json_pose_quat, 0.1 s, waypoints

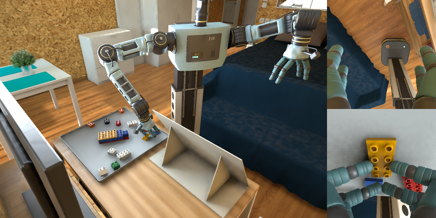R 253 -342 7, -17 21 -96, -77 -63 0, 20, tips 19 -18 109, 19 18 109, -19 7 109, -19 -7 110. L 508 215 393, 0 0 -100, 0 -100 0, 112, tips 19 66 131, 19 -66 131, -19 -66 131, -19 66 131. Base. Camera 1164 -471 733, -83 19 -52, 23 97 -2
{"right": {"position": [0.253, -0.342, 0.007], "rotation": [0.060, -0.895, 0.425, 0.125], "gripper": 0.020, "thumb": [0.019, -0.018, 0.109], "index": [0.019, 0.018, 0.109], "middle": [-0.019, 0.007, 0.109], "ring": [-0.019, -0.007, 0.110]}, "left": {"position": [0.508, 0.215, 0.393], "rotation": [0.000, -1.000, 0.000, 0.001], "gripper": 0.112, "thumb": [0.019, 0.066, 0.131], "index": [0.019, -0.066, 0.131], "middle": [-0.019, -0.066, 0.131], "ring": [-0.019, 0.066, 0.131]}, "base": [0.000, 0.000, 0.000]}

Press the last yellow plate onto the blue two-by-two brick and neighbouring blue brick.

{"right": {"position": [0.253, -0.342, 0.006], "rotation": [0.060, -0.894, 0.425, 0.129], "gripper": 0.005, "thumb": [0.019, -0.009, 0.104], "index": [0.019, 0.005, 0.101], "middle": [-0.019, -0.002, 0.101], "ring": [-0.019, 0.003, 0.101]}, "left": {"position": [0.509, 0.215, 0.393]}}
